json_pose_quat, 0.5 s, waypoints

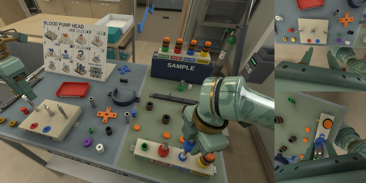R 333 -137 975, 1 0 -100, -95 -31 -1, 35. L 398 366 1082, 0 0 -100, -35 -94 0, 47. Base. Head 5 45. Camera 151 7 1366, 70 6 -71, 9 -100 0
{"right": {"position": [0.333, -0.137, 0.975], "rotation": [0.005, -0.809, 0.588, -0.004], "gripper": 0.035}, "left": {"position": [0.398, 0.366, 1.082], "rotation": [0.002, 0.984, -0.175, -0.002], "gripper": 0.047}, "base": [0.000, 0.000, 0.000], "head": [0.086, 0.785]}

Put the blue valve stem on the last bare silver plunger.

{"right": {"position": [0.328, -0.134, 0.966], "rotation": [0.004, -0.900, 0.435, -0.002], "gripper": 0.024}, "left": {"position": [0.399, 0.366, 1.082]}}
